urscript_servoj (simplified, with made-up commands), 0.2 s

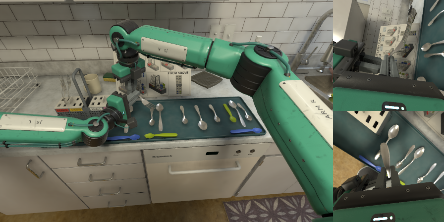R joints 100 1 -88 67 -84 90 19, 652 103 1103, 7 7 -100, 73 -69 0, 12. L joints 96 46 -115 124 -25 -52 -154, 632 85 1099, 87 -50 1, 0 -1 -100, 2. Torso joints 646. Base. Head -3 41. Camera 140 -3 1444, 75 -4 -66, -6 -100 0
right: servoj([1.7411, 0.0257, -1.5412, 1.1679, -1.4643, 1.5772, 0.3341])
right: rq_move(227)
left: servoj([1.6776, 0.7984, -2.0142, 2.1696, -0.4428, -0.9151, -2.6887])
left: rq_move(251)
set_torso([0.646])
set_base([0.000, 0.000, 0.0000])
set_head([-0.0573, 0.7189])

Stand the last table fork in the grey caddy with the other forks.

right: servoj([1.7397, 0.0214, -1.5428, 1.1587, -1.4611, 1.5833, 0.3292])
right: rq_move(191)
left: servoj([1.6822, 0.7986, -2.0156, 2.1705, -0.4403, -0.9148, -2.6941])
left: rq_move(255)
set_base([0.000, 0.000, 0.0001])
